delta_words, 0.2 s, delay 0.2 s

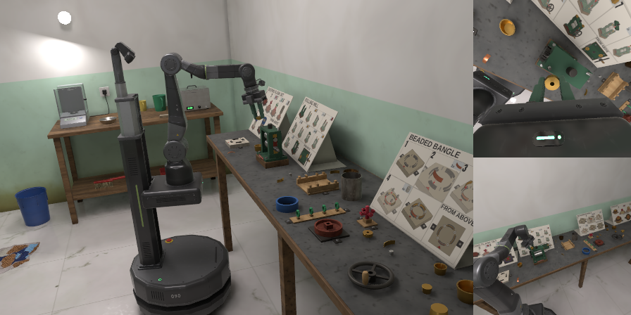R 73 458 1981, 20 98 -5, 80 -19 -57, 28. Base. Camera 688, -2 32 95, 100 8 0

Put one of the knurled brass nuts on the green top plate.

R right 15 down 6 away 12 tipaway 2 ccw 6 tipleft 11 close 27 B500500500
